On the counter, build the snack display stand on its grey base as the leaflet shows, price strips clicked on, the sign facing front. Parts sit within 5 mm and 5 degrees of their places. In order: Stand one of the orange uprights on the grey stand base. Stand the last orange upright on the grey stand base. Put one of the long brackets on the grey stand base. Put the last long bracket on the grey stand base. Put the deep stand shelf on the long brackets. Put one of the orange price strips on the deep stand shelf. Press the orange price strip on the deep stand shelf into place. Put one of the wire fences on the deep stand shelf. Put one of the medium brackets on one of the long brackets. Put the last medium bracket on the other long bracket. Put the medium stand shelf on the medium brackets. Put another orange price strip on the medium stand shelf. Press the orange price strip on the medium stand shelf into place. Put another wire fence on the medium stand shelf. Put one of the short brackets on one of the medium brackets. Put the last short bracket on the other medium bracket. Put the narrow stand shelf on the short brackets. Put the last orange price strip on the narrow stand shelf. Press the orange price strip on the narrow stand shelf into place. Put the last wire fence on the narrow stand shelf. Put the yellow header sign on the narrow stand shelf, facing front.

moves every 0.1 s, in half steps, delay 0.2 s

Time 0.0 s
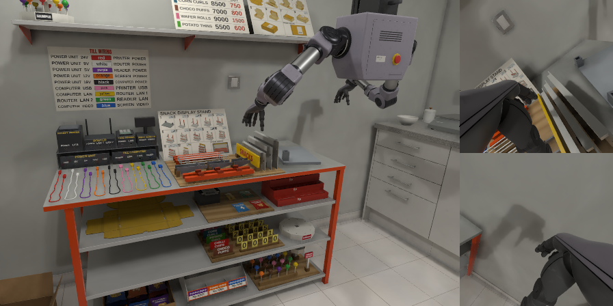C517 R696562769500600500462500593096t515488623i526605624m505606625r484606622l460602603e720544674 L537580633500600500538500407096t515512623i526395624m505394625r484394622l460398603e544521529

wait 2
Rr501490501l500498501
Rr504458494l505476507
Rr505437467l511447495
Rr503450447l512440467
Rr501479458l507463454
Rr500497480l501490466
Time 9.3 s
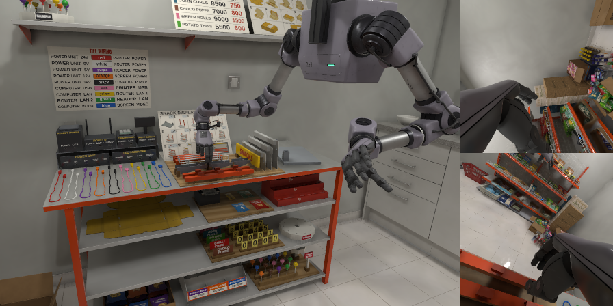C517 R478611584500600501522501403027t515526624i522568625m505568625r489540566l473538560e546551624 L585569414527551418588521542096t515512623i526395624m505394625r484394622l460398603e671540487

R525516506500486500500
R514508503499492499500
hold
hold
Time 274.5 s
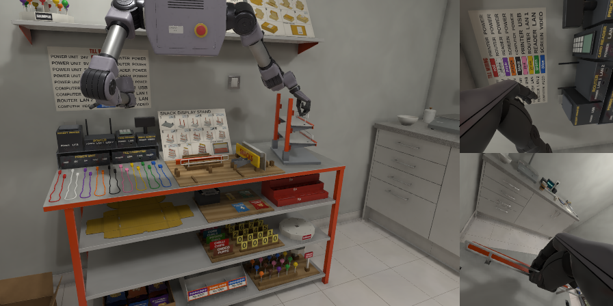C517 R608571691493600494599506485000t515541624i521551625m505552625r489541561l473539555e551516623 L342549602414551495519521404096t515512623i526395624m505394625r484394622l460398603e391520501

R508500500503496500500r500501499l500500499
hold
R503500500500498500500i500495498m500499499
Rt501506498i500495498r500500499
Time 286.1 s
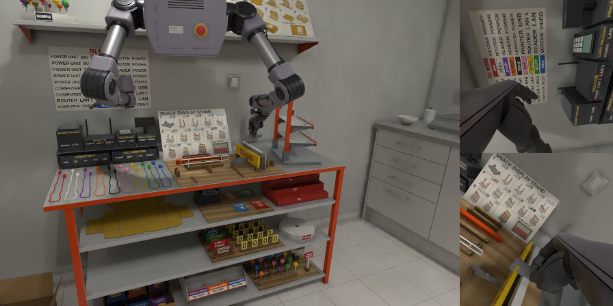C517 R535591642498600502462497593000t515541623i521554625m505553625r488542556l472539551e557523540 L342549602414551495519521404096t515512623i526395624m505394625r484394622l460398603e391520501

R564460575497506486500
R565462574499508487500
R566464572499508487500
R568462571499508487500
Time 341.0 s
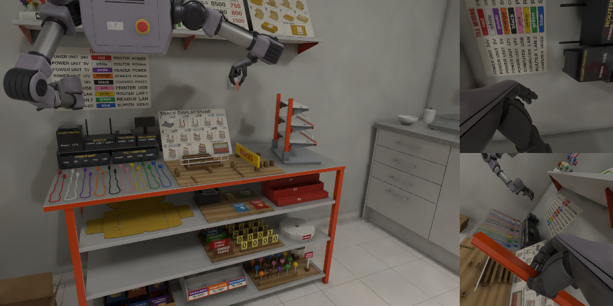C517 R510526656490599500401490502013t515532624i522560626m505561625r488543556l472540551e541488579 L295549583414551494519521404096t515512623i526395624m505394625r484394622l460398603e345520482

B508472500
B510462499
B512453499
B514446499
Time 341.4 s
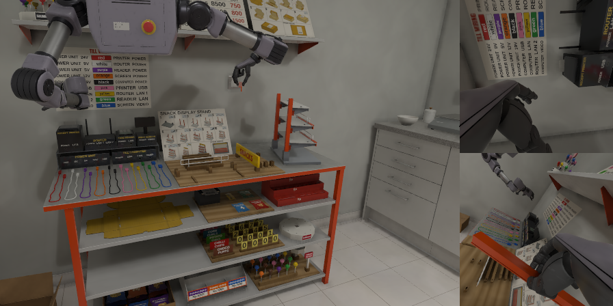C517 R516526659490599500401490502013t515532624i522560626m505561625r488543556l472540551e548488582 L301549585414551494519521404096t515512623i526395624m505394625r484394622l460398603e351520485

B516441500
B517436499
B518432499
B518432499
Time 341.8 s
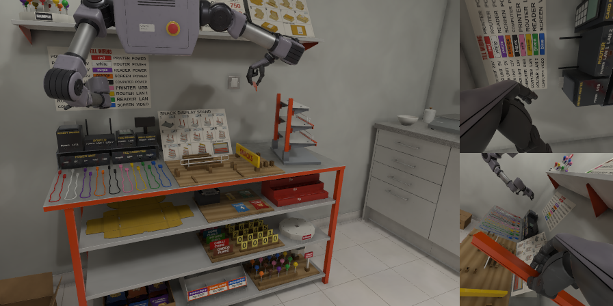C517 R537526667490599500401490502013t515532624i522560626m505560625r488543556l472540551e568488590 L321549594414551495519521404096t515512623i526395624m505394625r484394622l460398603e371520493

B518432499
B518433499
R500500500 B517435499
B516438500
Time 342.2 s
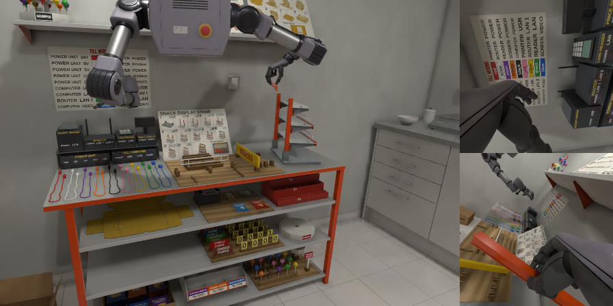C517 R565526678490599500401490503013t515532624i522560626m505560625r488543556l472540551e596488601 L349549605414551495518521404096t515512623i526395624m505394625r484394622l460398603e398520504

B515445500
B513452499
B511459499
B508468500
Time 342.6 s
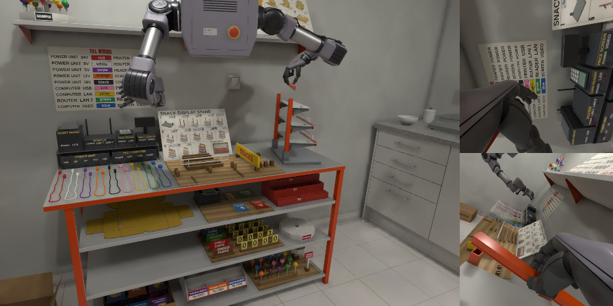C517 R590526688490599500401490503013t515532624i522560626m505560625r488543556l472540551e621488611 L374549615414552495518521404096t515512623i526395624m505394625r484394622l460398603e423520514

B506477500
B503487500
hold
hold
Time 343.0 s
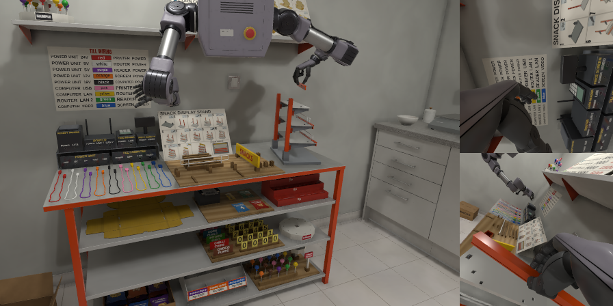C517 R603526693490599500401490503013t515532624i522560626m505560625r488543556l472540551e634488616 L388549621414551495518521404096t515512623i526395624m505394625r484394622l460398603e437520520

hold
hold
hold
R501516496500498500500
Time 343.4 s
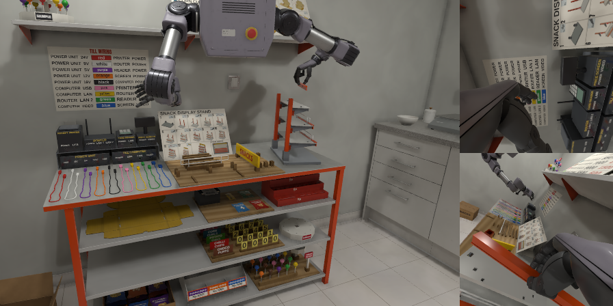C517 R604526693490599500401490503013t515532624i522560626m505560625r488543556l472540551e635488616 L389549621414551495518521404096t515512623i526395624m505394625r484394622l460398603e438520520

R504534493499494501500
R504552490497490503500
R506562489497488503500
R507566487497488503500
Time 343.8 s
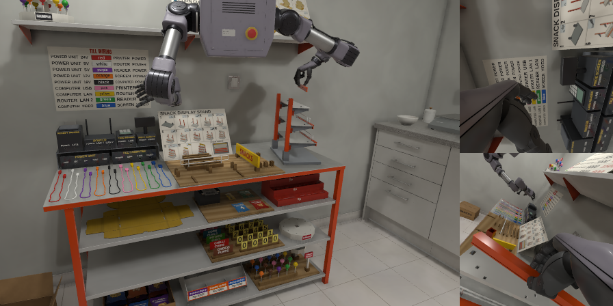C517 R605530693490599500401490501013t515532624i522560626m505560625r488543556l472540551e635490616 L389549621414551495518521404096t515512623i526395624m505394625r484394622l460398603e438520520

R509560486497490503500
R507550490499492501500
R504538493
R500520497500498500500
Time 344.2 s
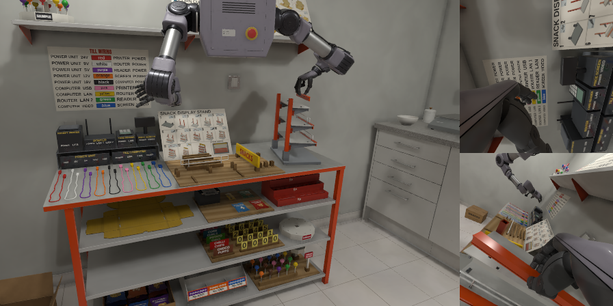C517 R606542690487599497401487493013t515532624i522560626m505560625r488543556l472540551e630498617 L389549621414551495518521404096t515512623i526395624m505394625r484394622l460398603e438520520

hold
Rt500508498i500494498m500497499
hold
hold
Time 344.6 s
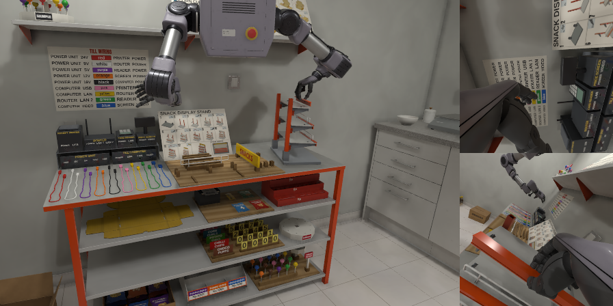C517 R607548689487599496401486491013t515532624i522560626m505560625r488543556l472540551e628501617 L389549621414551495518521404096t515512623i526395624m505394625r484394622l460398603e438520520

hold
hold
hold
hold
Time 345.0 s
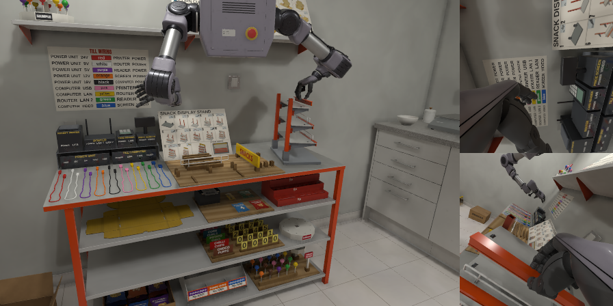C517 R607548689487599496401487491013t514532624i522560626m505561626r488543556l472540551e628501617 L389549621414551495518521404096t515512623i526395624m505394625r484394622l460398603e438520520

hold
hold
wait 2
R496510499501500499500
R493520499504502499500
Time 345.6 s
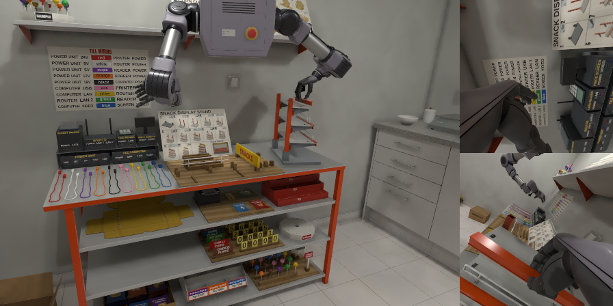C517 R607548689487599496401487491013t514532624i522560626m505561626r488543556l472540551e628501617 L389549621414551495518521404096t515512623i526395624m505394625r484394622l460398603e438520520

R493522499
R496516499
R497514500
R497514500
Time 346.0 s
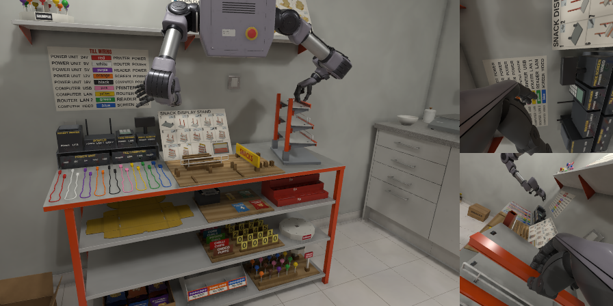C517 R606551689487599498401487492013t514532624i522560626m505561626r488543556l472540551e628502616 L389549621414551495518521404096t515512623i526395624m505394625r484394622l460398603e438520520

R499510501
hold
hold
R499502499
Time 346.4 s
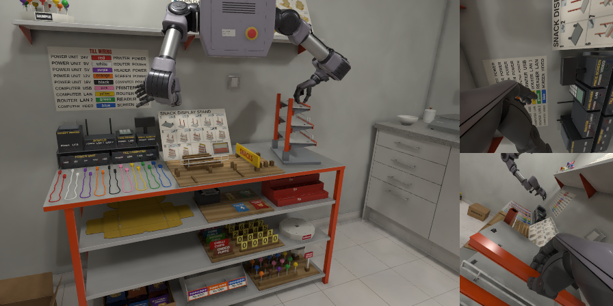C517 R605553689487599498401487492013t514532624i522559625m505560625r488543556l472540551e627504616 L389549621414551495518521404096t515512623i526395624m505394625r484394622l460398603e438520520

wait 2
Rt501505499i500498500m500499500
Rt500501500i500500501m500499500
Rt500499500i500501500m500501500
hold
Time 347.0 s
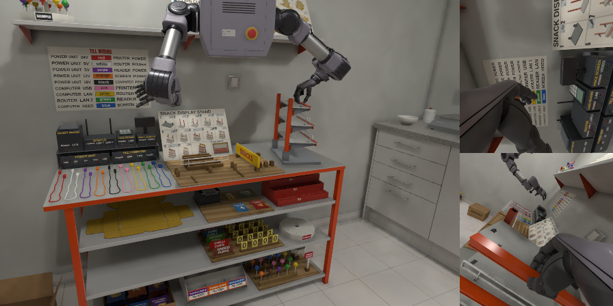C517 R605553689487599498401487492014t514531624i522559626m505560625r488543556l472540551e627504616 L389549621414551495518521404096t515512623i526395624m505394625r484394622l460398603e438520520

Rt500500499i500502500m500502500
Rt500499500i500503500
Rt500497500i501506500m500505500
Rm500505500
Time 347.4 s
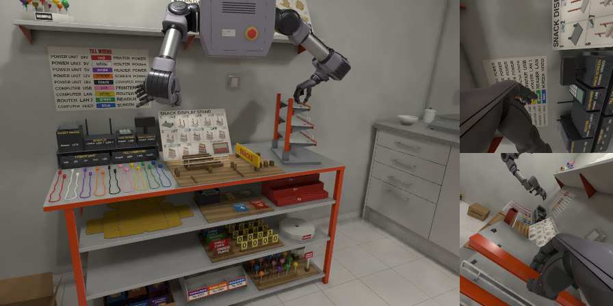C517 R605553689487599498401487492016t514529624i522560625m505561625r488543556l472540551e627504616 L389549621414551495518521404096t515512623i526395624m505394625r484394622l460398603e438520520

Rt500499500i500505500m500505500
Rm500503500
Rt500501500
hold
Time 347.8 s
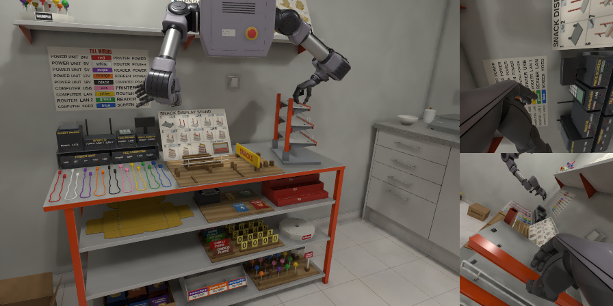C517 R605553689487599498401487492024t514527624i522565625m505566625r488543556l472540551e627504616 L389549621414551495518521404096t515512623i526395624m505394625r484394622l460398603e438520520

Rm500499501
hold
Ri500499501m500498501
R499498499501500493500i500498500m500498500
R496488499503496483500
R496486499503496483500t501504500i500497500m500496500r500497510l501497508
R499490501501498490500t501505500i500495500m500494500
